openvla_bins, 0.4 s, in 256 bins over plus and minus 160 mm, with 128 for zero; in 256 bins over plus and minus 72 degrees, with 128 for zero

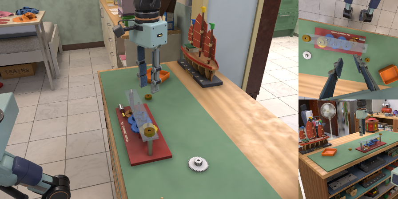R -1 -50 724, 2 86 51, -65 -38 66, 42. Base. Camera 465, -2 -86 -51

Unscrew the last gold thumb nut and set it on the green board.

129 143 103 130 200 171 78 128 128 128
